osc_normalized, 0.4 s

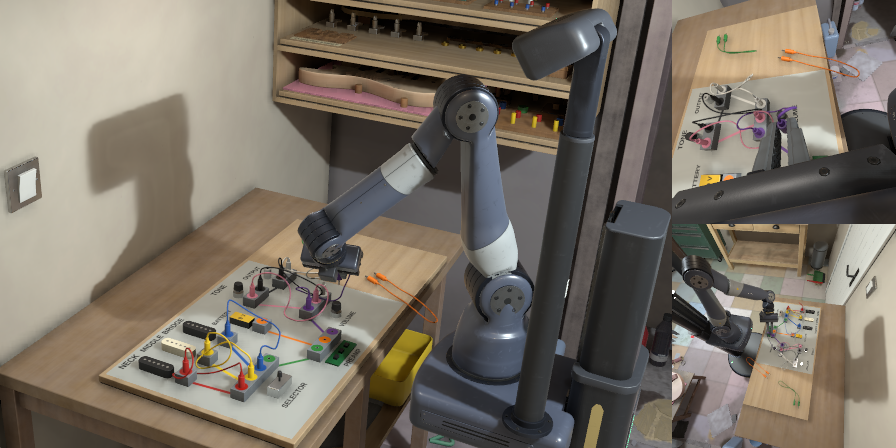R 381 28 165, 14 -69 -71, -98 -20 0, 11. Base. Camera -273 1505 1035, 37 -82 -43, -90 -43 5

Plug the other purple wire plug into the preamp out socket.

[-0.030, 0.190, -0.317, -0.006, 0.004, -0.018, 1.00, 0.000, 0.000, 0.000]
